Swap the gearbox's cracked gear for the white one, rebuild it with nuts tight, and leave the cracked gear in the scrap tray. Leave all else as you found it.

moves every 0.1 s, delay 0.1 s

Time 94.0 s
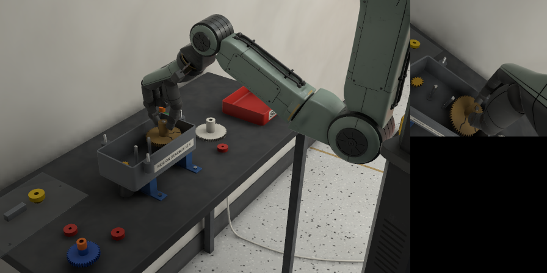C532 R472646511499600500420499560008t520536648i521573650m508553580r487549571e567620452

R501469500m500500497r500501497
R505472505m500501498
R510476512
R519487523r500501499
R528497534
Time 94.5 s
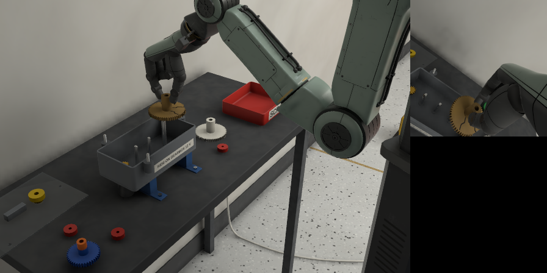C532 R475631515499600500420499560008t520536648i521573650m508554576r487550568e561620456

R532501539
R533502539
R533505539
R533508539501499499500
R532511538
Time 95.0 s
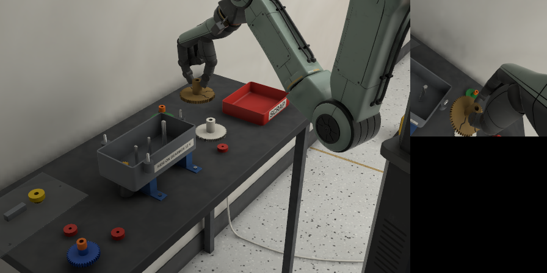C532 R493633536499600500420500559008t520536648i521573650m508554576r487551567e562619460

R531514538
R531516537
R531517536
R531517537
R531517537500499499500
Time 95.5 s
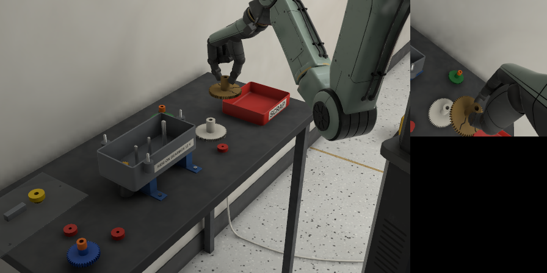C532 R513643559500600500419500559008t520536648i521573650m508554576r487551567e563618469

R531517537
R531517536
R529516534
R526514531501500500500
R520510523
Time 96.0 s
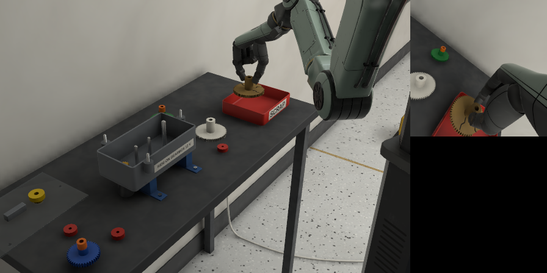C532 R528651577500600499418500558008t520536648i521573650m508554576r487551567e564616480

R513506515
R505503507
hold
R500500499
hold
